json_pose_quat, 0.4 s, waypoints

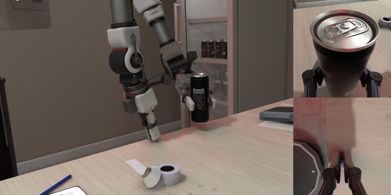R 540 -154 21, 21 22 -95, 71 -70 -1, 4. L 668 -73 84, 38 -84 -38, -91 -41 0, 50. Camera 705 -997 311, -20 96 -21, 98 19 -6
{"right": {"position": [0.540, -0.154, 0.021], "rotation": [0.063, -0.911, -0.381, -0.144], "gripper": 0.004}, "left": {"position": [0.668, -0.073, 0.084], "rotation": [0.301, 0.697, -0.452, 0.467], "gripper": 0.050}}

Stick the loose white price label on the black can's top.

{"right": {"position": [0.539, -0.155, 0.020], "gripper": 0.007}, "left": {"position": [0.668, -0.072, 0.084], "gripper": 0.042}}
